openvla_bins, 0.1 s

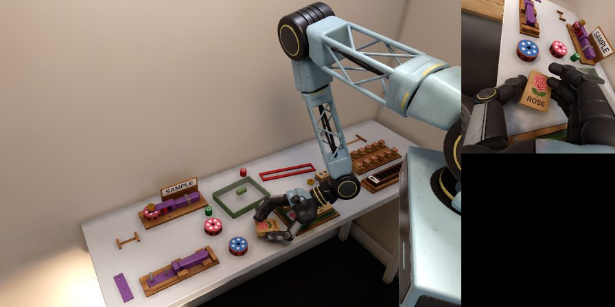R 117 231 1159, -82 52 25, -34 -79 52, 37, tips 0 -33 175, 30 28 177, 0 28 177, -30 35 178. Base. Camera 915, 0 -81 -59

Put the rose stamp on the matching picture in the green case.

131 119 123 129 141 138 38 128 128 128 128 128 128 128 128 128 128 128 128 128 128 128
